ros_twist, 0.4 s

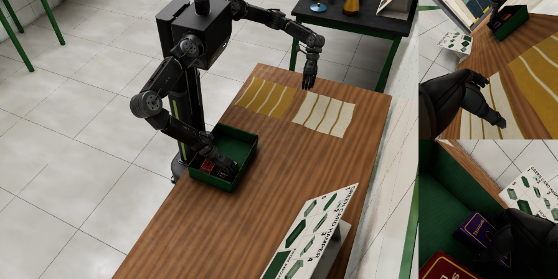R 354 -413 826, 14 0 -99, 99 3 14, 54, tips 13 3 105, 17 70 105, 3 70 105, -11 70 102, -23 71 92. L 508 183 929, 0 0 -100, -18 98 0, 77, tips 13 6 105, 18 -84 106, 4 -84 106, -11 -85 102, -23 -84 88. Base. Camera 770 -1213 2075, -35 56 -75, 89 46 -7

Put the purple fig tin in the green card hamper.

right_twist: {linear: {x: 0.000, y: 0.000, z: 0.000}, angular: {x: 0.00, y: 0.00, z: 0.00}}
right_gripper: {position: 0.040}
right_thumb: {thumb_x: -0.003, thumb_y: -0.047, thumb_z: 0.015}
right_index: {index_x: -0.001, index_y: 0.027, index_z: 0.007}
right_middle: {middle_x: 0.000, middle_y: 0.016, middle_z: 0.003}
right_ring: {ring_x: -0.001, ring_y: 0.005, ring_z: 0.001}
right_little: {little_x: 0.000, little_y: 0.000, little_z: 0.000}
left_twist: {linear: {x: 0.000, y: 0.000, z: 0.000}, angular: {x: 0.00, y: 0.00, z: 0.00}}
left_gripper: {position: 0.078}
left_thumb: {thumb_x: 0.000, thumb_y: 0.000, thumb_z: 0.000}
left_index: {index_x: 0.000, index_y: 0.000, index_z: 0.000}
left_middle: {middle_x: 0.000, middle_y: 0.000, middle_z: 0.000}
left_ring: {ring_x: 0.000, ring_y: 0.000, ring_z: 0.000}
left_little: {little_x: 0.000, little_y: 0.000, little_z: 0.000}
cmd_vel: {linear: {x: 0.000, y: 0.000}, angular: {z: 0.000}}
